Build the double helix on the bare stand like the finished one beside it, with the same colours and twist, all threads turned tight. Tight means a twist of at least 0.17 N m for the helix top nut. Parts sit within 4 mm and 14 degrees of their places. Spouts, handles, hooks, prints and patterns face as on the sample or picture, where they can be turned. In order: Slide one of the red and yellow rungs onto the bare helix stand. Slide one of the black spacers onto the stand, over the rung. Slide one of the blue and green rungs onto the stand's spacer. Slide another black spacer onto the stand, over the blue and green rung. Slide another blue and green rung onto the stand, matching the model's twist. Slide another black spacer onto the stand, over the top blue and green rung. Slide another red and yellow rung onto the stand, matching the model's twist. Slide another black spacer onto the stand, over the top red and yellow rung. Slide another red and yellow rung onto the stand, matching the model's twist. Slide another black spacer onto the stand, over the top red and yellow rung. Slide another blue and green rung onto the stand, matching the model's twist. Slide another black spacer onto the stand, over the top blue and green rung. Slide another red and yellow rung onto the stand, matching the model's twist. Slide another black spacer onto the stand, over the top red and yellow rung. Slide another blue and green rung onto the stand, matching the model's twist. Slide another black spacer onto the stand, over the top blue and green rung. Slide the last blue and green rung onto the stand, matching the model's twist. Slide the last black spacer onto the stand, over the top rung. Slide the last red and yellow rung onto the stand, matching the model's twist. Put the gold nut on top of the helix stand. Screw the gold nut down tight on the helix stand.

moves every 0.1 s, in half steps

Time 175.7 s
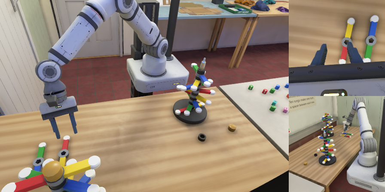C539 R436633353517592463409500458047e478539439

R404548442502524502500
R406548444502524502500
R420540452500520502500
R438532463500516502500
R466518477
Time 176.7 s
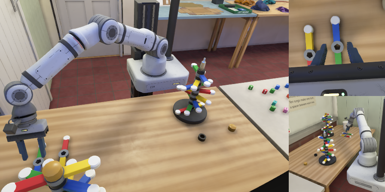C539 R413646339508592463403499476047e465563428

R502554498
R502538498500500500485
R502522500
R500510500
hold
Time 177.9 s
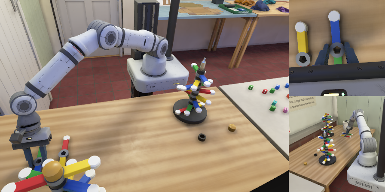C539 R413655339508592463403499476034e464567427

R515452508500488500500
R531436515500476500500
R546442523500466500500
R555448526500460500500
R557452528500460498500
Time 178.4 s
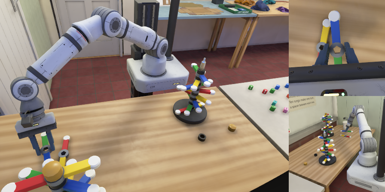C539 R423640344517592466413498451034e468556430

R557454528500460498500
R555456528500458498500
R557456528500458500500
R557458528500460500500
R557458530500460498500
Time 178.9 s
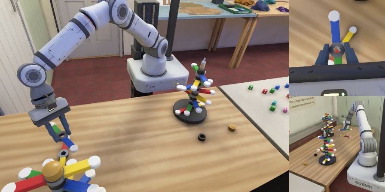C539 R436630351527592473433498426034e474545435

R556458532500460498500
R555458530500460500500
R557460530502458500500
R557460530502458500500
R556460532500460498500
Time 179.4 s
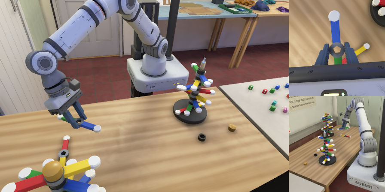C539 R453619359536592487468499405034e481537438

R558458532500460498500
R558460532502460500500
R558460532502460500500
R558460534500460498500
R558460534500460498500
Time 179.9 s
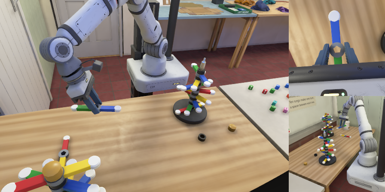C539 R468609368539592500504499400034e490529443

R560460533500458500500
R560460533502458500500
R560458533502460500500
R560460533500460500500
R556462532500462500500
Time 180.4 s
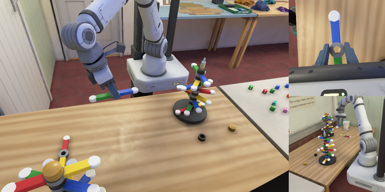C539 R483599377535592515540499408034e500522448

R538476520500476500500
hold
R500500500
hold
R505496503500498500500
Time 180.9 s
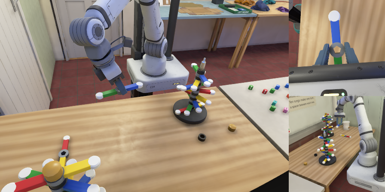C539 R487596379534592517546499411034e503520450

R525484514500484500500
R547470527500468500500
R562460535500460500500
R564460535500460500500
R562462533500460500500
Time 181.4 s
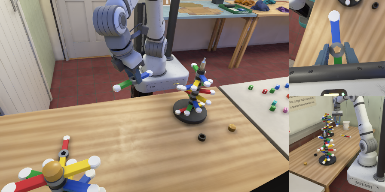C539 R499588386527593526570499428034e510516456

R562462533500460500500
R562464535500458500500
R562466535500458500500
R564466533500460500500
R564466533502460500500
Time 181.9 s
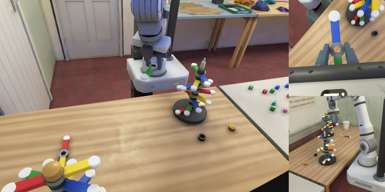C539 R516579395515593534591500459034e518512464

R564468533500460500500
R562472533500460500500
R562474533500460500500
R562476533500460500500
R561480531500460498500
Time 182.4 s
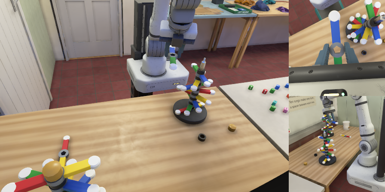C539 R532573403501593537600501495034e525509472

R561484529500460498500
R559490529500460500500
R559494527500460500500
R557498528500460500500
R557502526500460498500
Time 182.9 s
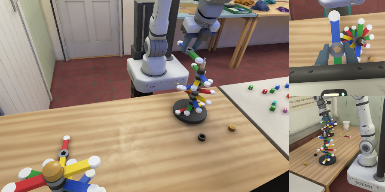C539 R547571411488593535595501531034e529508478

R554510524500460498500
R554514524500460500500
R554518524500462500500
R552520522500462500500
R543520518502466500500
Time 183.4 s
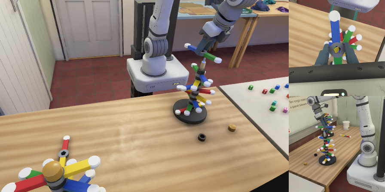C539 R561575417476593528578501562034e532508481

R534518513500474498500
R519512507500486498500
hold
hold
hold
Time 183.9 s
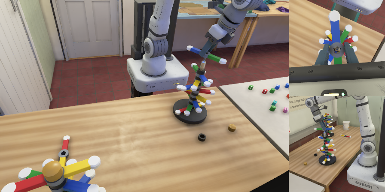C539 R565577418475593526572500569034e533508481

R500504498
R502510498
R502520498
R502526500
R500530500
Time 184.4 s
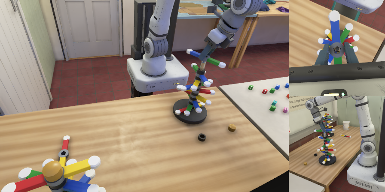C539 R565582417475593526572500569034e534508480

R500532500
R500546500
R500556500
R500544500
R500520500500500500510
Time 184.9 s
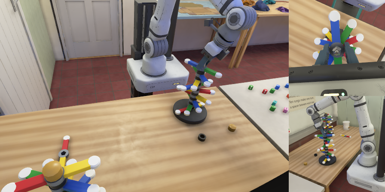C539 R565593417475593526572500569034e535509477

R500504500500500500509
R500500500
hold
hold
hold
R514480486500500500504
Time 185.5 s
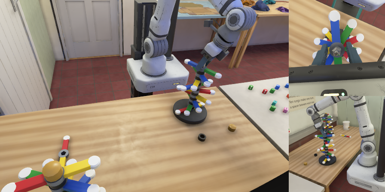C539 R565593417475593526572500569043e535509477

R529460467
R546450444500502500500
R555454427498504500500
R557478412498506498500
R552508405498506498500
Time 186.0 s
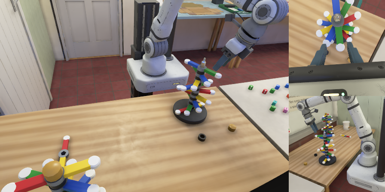C539 R578583400476593526574500567047e543514465

R538542407498506498500
R525568415
R510590434
R494602450500498498500
R482608464
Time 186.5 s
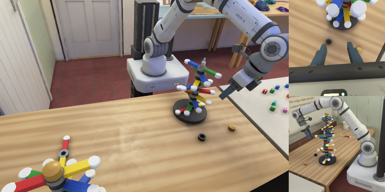C539 R582604382477594526575500566047e552525446

R476610475
R473612480
R471610484500500502500
R470610487
R472606488500502502500
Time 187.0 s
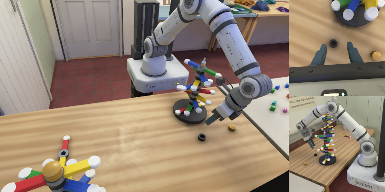C539 R574633377476593527575500566047e553533436

R474592492
R481570493
R487538496500500500500
R496512499
hold
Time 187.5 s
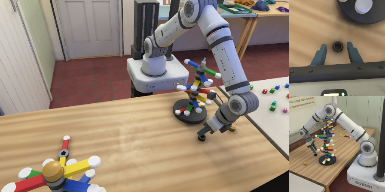C539 R571645375476593527576500565047e554539429

hold
hold
R500524500
R500546502
R500552502
R500538500500500500481
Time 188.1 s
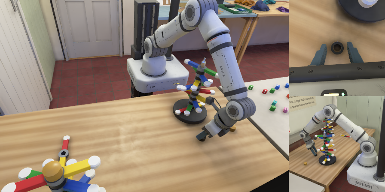C539 R571652375476593527576500565047e555542427

R498522502
R500510500
R500504500
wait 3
R500500502500500500497
hold
hold
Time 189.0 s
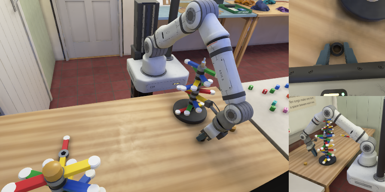C539 R571655376476593527576500565031e556544426

hold
R500474500500500500495
R502444500
R508414501498502498500
R512398502498504498500
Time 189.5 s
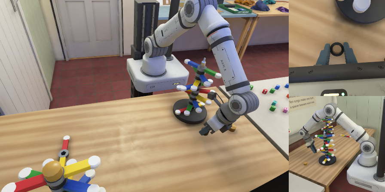C539 R572643376477594527576501565031e554539430

R517390503500504498500
R517390505500506498500
R520392509498506498500
R518390511498506498500
R517390518498506498500
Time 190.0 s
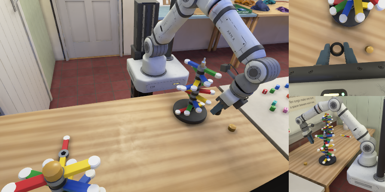C539 R576617378479594526579500561031e551529440

R515392520498506498500
R511396531500506500500
R504398540500506500500
R496406551500506500500
R488412565502506500500
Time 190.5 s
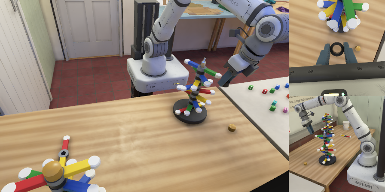C539 R578588388482595526583501556031e547520452

R480426578502504502500
R471442587504504501500
R462458595505504503500
R456472596505504503500
R458490581505502503500
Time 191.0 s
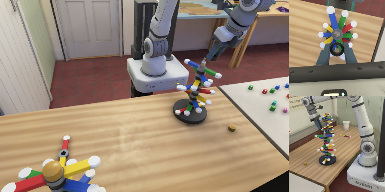C539 R569576412481594529585501553031e537510473

R467504562504502501500
R481508533
hold
hold
hold
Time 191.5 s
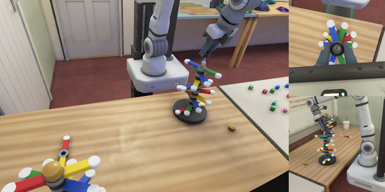C539 R565577418481593531585500553031e533508480

hold
R500506498
R501512496
R501520496
R500526498
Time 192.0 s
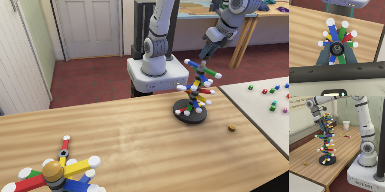C539 R566580417481593531585500553031e533509479

R500530500
R500530500
R500532500
R500534500500500500500
R500526500
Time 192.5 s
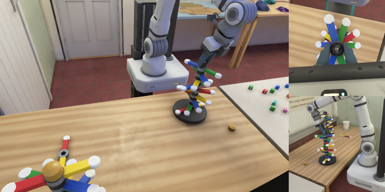C539 R566589417481593531585500553031e534509477

R500514498500500500510
R500504500500500500509
hold
hold
hold
hold
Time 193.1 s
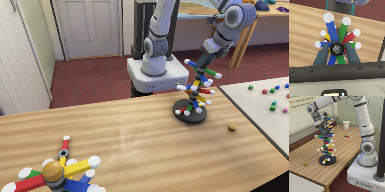C539 R566590417481593531585500553040e535509476

R509480482500500500507
R518462461498500498500
R514458431491498495500
R496466412487496492500
R460482413482494489500
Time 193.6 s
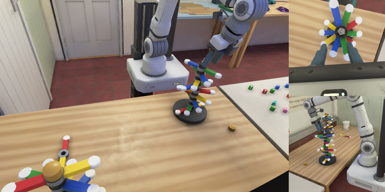C539 R568582404483595526584500554047e537511471

R428498426482492489500
R403508446484492490500
R394516458489492494500
R393524464493494495500
R394528468493494497500
